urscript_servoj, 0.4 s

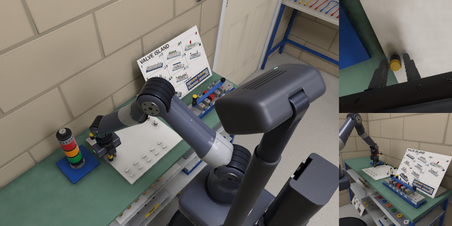R joints -26 53 78 -1 49 29, 518 225 829, 1 -1 -100, -5 -100 1, 32. Torso joints 498. Base. Camera -132 506 1904, 46 -46 -76, -71 -71 0
servoj([-0.4588, 0.9261, 1.3572, -0.0103, 0.8532, 0.5107])
rq_move(180)
set_torso([0.498])
set_base([0.000, 0.000, 0.0000])

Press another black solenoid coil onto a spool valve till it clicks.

servoj([-0.4593, 0.9266, 1.3545, -0.0110, 0.8566, 0.5117])
rq_move(254)
set_base([0.000, 0.000, -0.0002])
